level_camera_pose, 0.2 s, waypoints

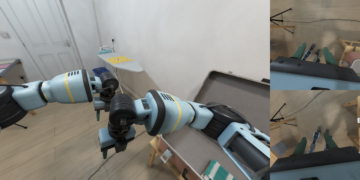R -79 387 153, -22 97 -10, 87 24 44, 60. L -159 391 315, -23 97 -11, 87 25 43, 60. Base. Head 0 34. Camera 799, 0 57 82, 100 0 0
R480597288478597490587524544060 L460598329477597489587525543060 B500500500 E500500

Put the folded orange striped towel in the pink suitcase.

L460598329477597489587526543060 B497511574
